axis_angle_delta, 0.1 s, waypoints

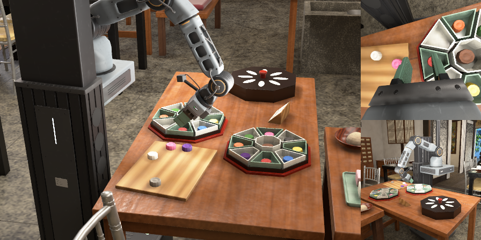R 1 -353 84, -6 70 -71, 100 8 0, 45. Base. Camera -1519 -919 834, 85 32 -42, 34 -94 -2

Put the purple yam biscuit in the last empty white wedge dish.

position: -6.6 -2.8 0.0; rotation: 0.12 0.04 0.99 1.1
base: 0.0 0.0 0.0
